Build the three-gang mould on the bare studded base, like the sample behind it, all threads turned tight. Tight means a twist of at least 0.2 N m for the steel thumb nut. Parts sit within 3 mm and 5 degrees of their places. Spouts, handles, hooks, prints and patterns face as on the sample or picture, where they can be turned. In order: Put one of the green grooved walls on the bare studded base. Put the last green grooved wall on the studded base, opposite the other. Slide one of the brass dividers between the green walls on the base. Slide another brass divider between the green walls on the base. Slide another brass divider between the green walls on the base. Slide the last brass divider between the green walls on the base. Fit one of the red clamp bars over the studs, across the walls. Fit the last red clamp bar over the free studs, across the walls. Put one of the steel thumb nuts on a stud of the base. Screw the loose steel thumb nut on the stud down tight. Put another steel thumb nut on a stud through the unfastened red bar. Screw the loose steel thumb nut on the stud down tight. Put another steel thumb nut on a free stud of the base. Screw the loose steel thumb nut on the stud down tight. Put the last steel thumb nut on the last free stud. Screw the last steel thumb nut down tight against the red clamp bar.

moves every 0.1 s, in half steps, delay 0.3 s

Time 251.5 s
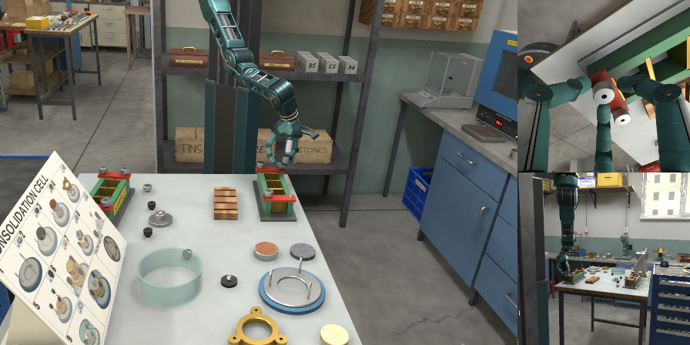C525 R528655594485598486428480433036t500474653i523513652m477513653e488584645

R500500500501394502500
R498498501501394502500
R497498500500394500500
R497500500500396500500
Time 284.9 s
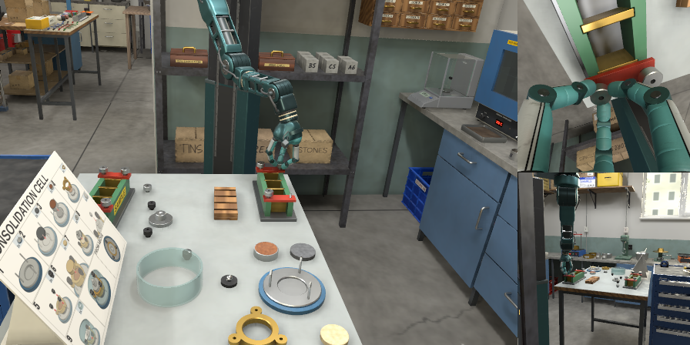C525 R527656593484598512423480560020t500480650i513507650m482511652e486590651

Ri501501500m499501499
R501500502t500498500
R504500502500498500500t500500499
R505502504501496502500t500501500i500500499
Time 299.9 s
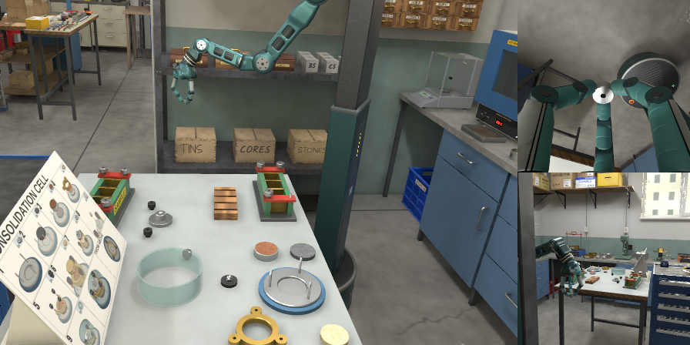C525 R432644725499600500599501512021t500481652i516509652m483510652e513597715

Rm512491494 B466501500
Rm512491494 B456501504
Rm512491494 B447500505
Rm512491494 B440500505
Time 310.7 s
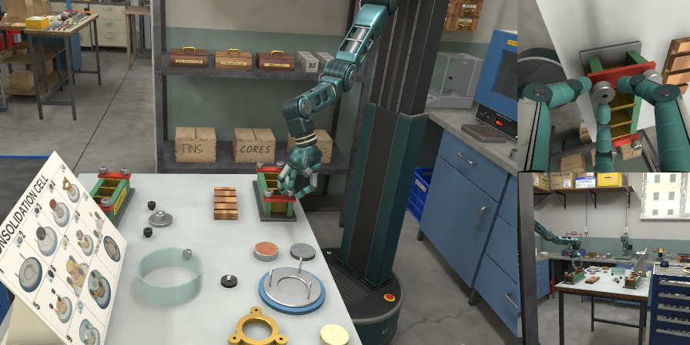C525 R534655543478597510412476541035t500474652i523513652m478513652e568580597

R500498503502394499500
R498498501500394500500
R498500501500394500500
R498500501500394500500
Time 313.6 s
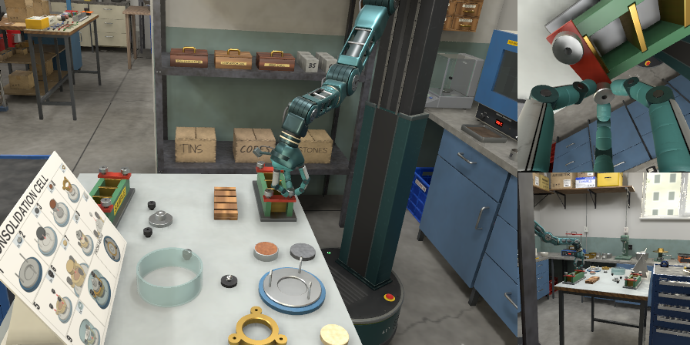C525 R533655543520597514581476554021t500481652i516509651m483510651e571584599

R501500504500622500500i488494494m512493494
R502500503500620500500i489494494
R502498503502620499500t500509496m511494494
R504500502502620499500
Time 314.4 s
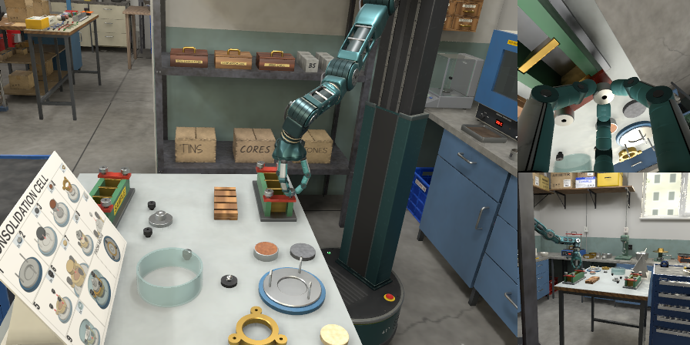C525 R533656544510597478542476412022t500481652i516509651m483510651e569579595

R502500499500620500500
R500498497500620500500
R500498497500622500500
R499500498500622500500
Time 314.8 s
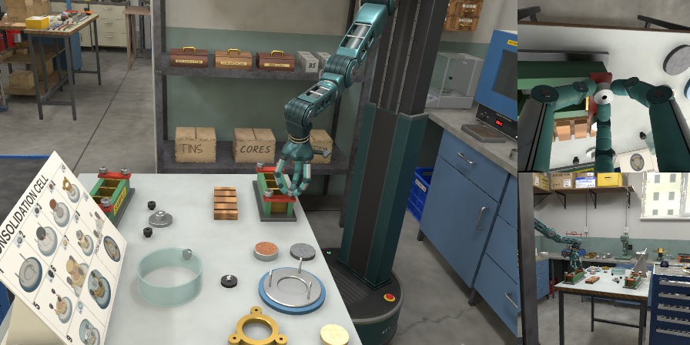C525 R534656543490597478459476412022t500481652i516509651m483510651e567576594

R499500498500622500500
R498500497498622501500
R496500498498622501500
R497498500498620501500
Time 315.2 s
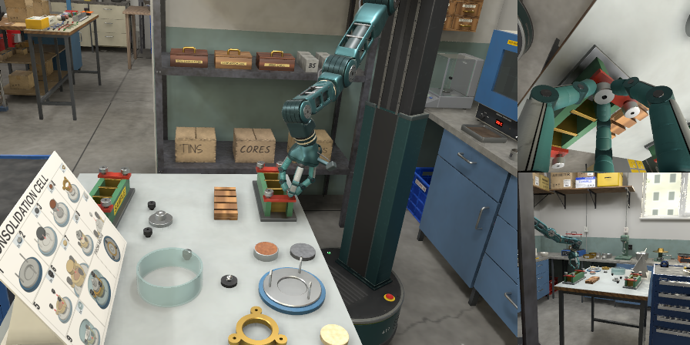C525 R534656543476597495406476475022t500481652i516509651m483510651e567576594

R497500500498622501500
R496500501498622501500
R496500501500622503500
R496500501500622503500i488494494m511495495
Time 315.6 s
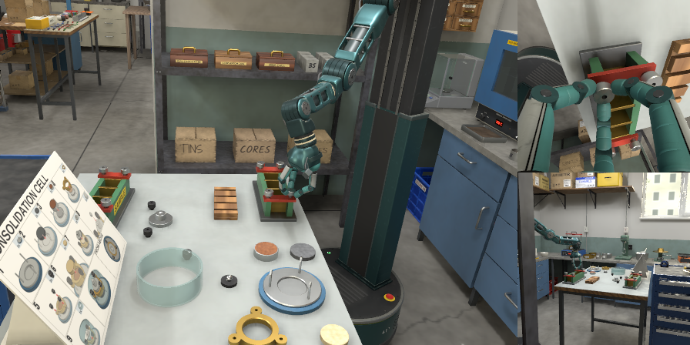C525 R534655543481597515421476557022t500481652i516509651m483510651e568580597

R497500502500622503500i488495494m511495495
R497500502500596503500t500505498i494497497m506497497
R498500501500550503500t500501500i499500500m501500500
R501500502500490503500t500499500i501500500m499500500
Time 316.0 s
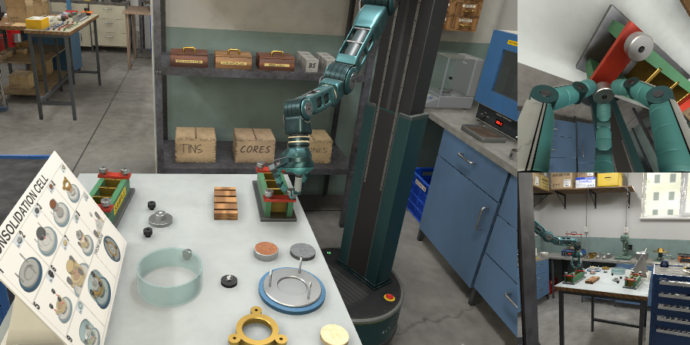C525 R533656543500597525495475597022t500481652i516509651m483510651e570583599

R504500502501428502500t500498500i501501500m499501500
R504500502501392502500t500498500i502501500m498501500
R503500500500380500500t500498500i502501500m497502500
R501500502500378500500t500498499i502501499m498501500
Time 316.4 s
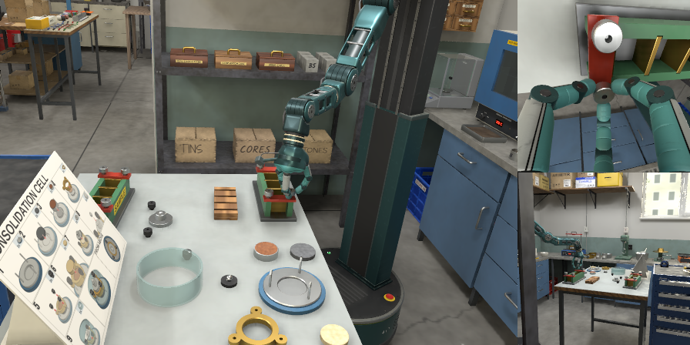C525 R533655543508597523531476592024t500479652i517510652m482510652e571585600

R501498502500378500500t500498499
R501500502500378500500i502501500m499500500
R500500503500380500500t500499501i502501501m498501501
R500500503500380500500t500499501i502501501
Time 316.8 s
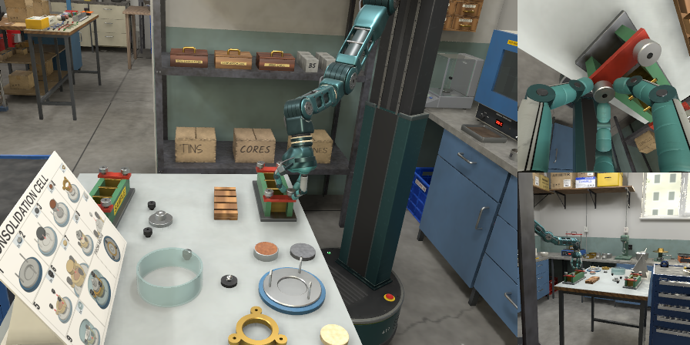C525 R534656543488597522453475585030t500476652i520511652m480512652e569583599

R500500503500378500500i502501501
R500498503500378500500t500499500m499501500
R500498503502378499500
R498498501502380499500
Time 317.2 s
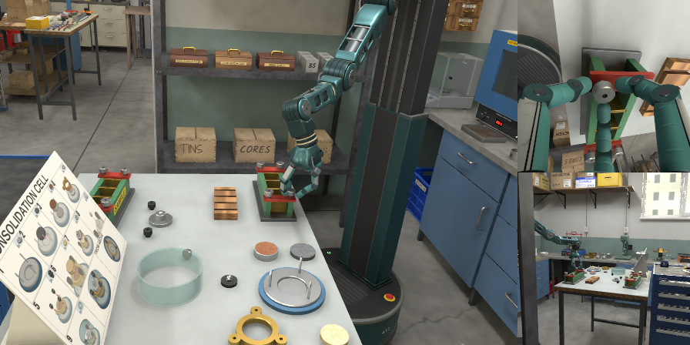C525 R534656544476597505405475518034t500474652i521512652m478513652e567579597

R498498501502378499500
R498500501500378500500
R498500501500380500500
R498500501500378500500
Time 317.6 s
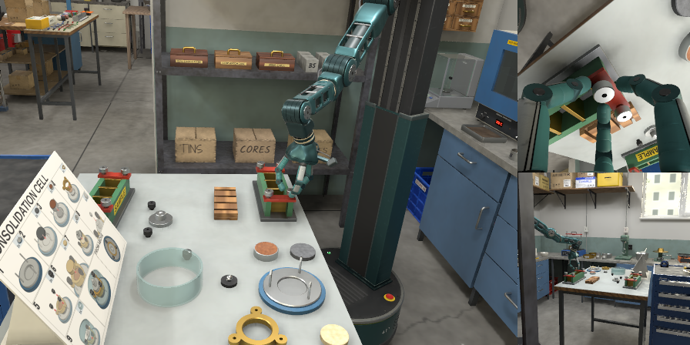C525 R533655544481597484426475437036t500474652i523513653m477513652e566576594

R497500500500380500500
R497500500501380502500
R499500498501380502500
R498500497500378500500
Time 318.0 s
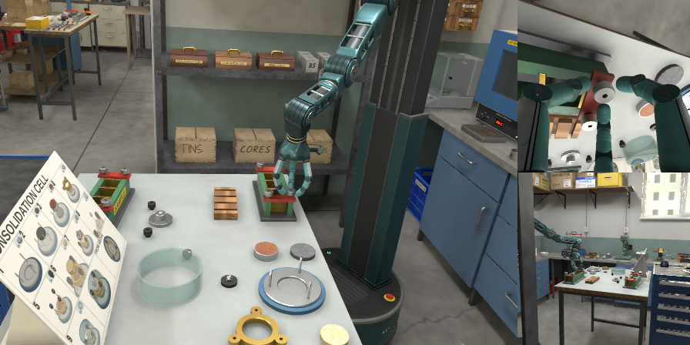C525 R533655543501597475502475403036t500473652i523513653m477513652e568576594

R499502498500378500500
R499500498500378500500
R500500497500378500500
R500500497498380501500t500505500i495497500m504498500
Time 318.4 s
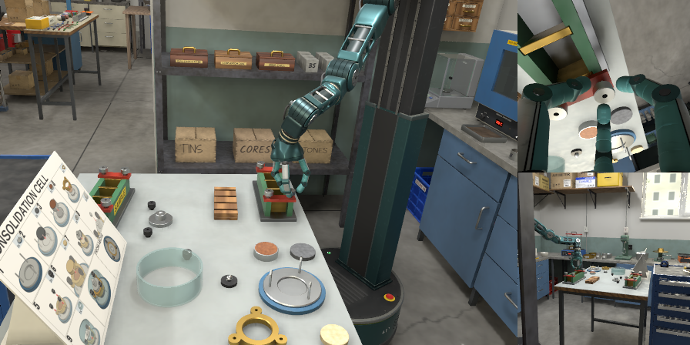C525 R533655543520597485576475440036t500473652i523513653m477513652e570580595

R500500497498380501500
R500500497498406501500t500505500m504498500
R499500498498452501500t500502499i496498498m503498498
Rt500509496i488493494m512493494
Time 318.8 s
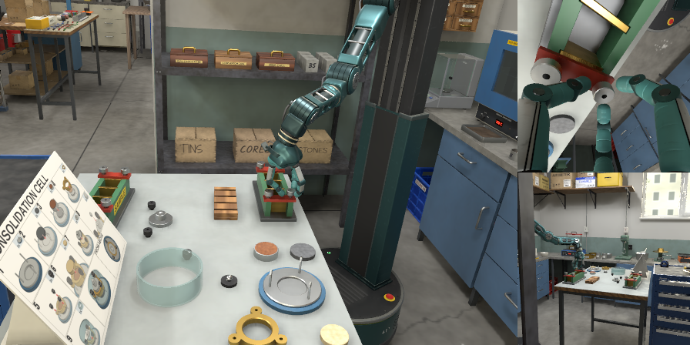C525 R533655543524597506594475521034t500474652i522513653m478513652e571583598

Rt500511495i485492492m514492493
Rt500511496i486492493m514492494
Rt500511495i486492492m514492493
hold
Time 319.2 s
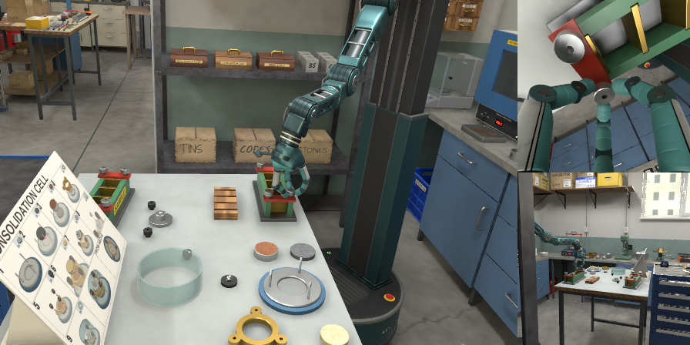C525 R533656543519597515577476560023t500480652i517510652m482510651e572585600

R500498503t500510496i486492493
Rm513492493
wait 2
R501498504502550499500t500509496i488493494m512493494
R499498506502600499500
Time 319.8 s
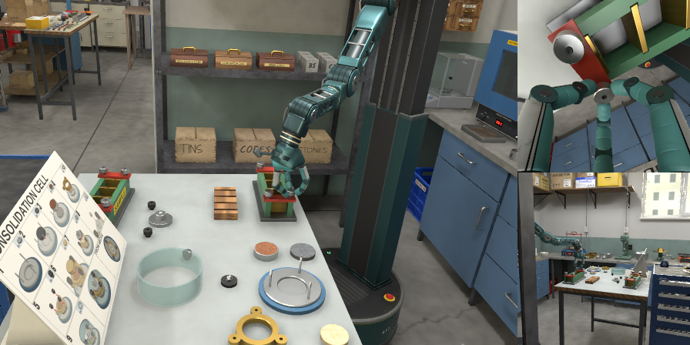C525 R533656543519597514577476559021t500481651i516509651m483510651e572585600

R499498506502620499500t500511495i487492493m514492493
R502498506500622500500
R502498506501622502500
R502498506502620499500t500509495i488493493m513492493
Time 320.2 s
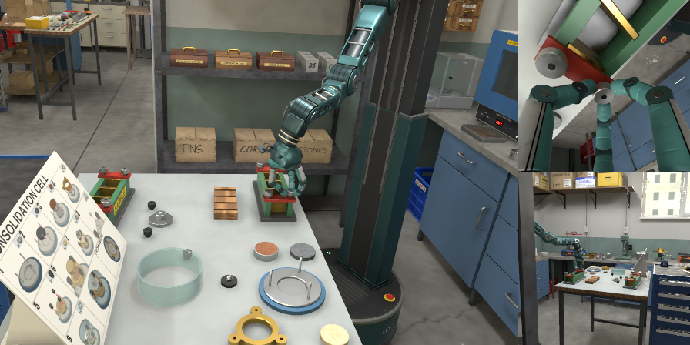C525 R533656543524597505595475519022t500481652i516509652m483510651e572584599

R504498505502620499500
R502498503500620500500
R502498503500620500500t500510496i486492492m515491492
R504498502500620500500t500513494i483490490m517490490
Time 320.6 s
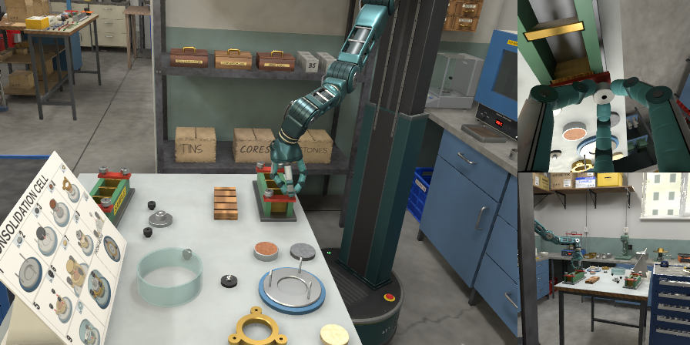C525 R533656544519597484575475438021t500481651i516509652m483510652e571581597

R504498502502620499500t500514494i482490489m518489489
R503498500500622497500t500513494
R503498500499622498500i483490490m518489490
R503498500500620500500
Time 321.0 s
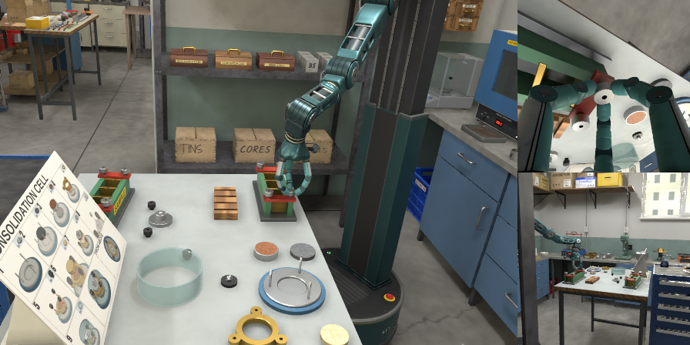C525 R534656544499597476501476403021t500481651i516509651m483510651e569578594

R502498499500620500500t500512495m517490491
R502498499500622500500
R500498497500622500500t500511495i484491491m516490491
R499498498498622501500
